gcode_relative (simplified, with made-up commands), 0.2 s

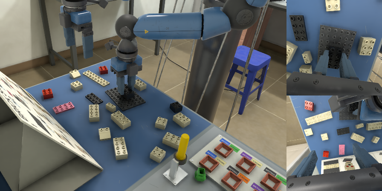R 422 -184 186, 0 0 -100, 0 100 0, 94. L 318 -72 43, 0 0 -100, -99 16 0, 30. Base. Camera 785 457 539, -58 -55 -59, -72 69 7

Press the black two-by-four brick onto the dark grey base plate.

T2 G91 G1 X-0.7 Y-3.3 Z-5.5 A0.0 B0.0 C0.3 S0.2
